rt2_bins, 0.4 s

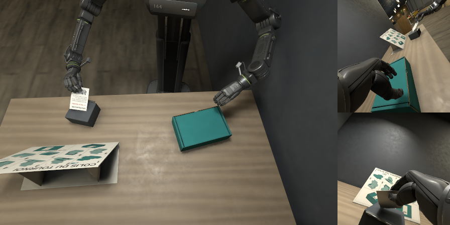R 411 -407 141, 70 50 -52, 62 -5 78, 0, tips 12 36 103, 17 43 105, 3 49 104, -10 55 102, -23 51 91. L 380 264 158, 9 -25 -96, -64 72 -25, 35, tips 13 -15 104, 18 -63 105, 3 -64 105, -11 -64 103, -23 -65 92. Base. Camera 804 41 829, -43 -1 -90, -11 99 4

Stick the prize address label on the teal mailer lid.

0 126 128 148 128 128 128 255 128 128 128 128 128 128 128 128 128 128 128 128 128 128 128 128 128 128 128 128 128 143 128 128 128 128 128 128 128 128 128 128 128 128 128 128 128 128 128 128
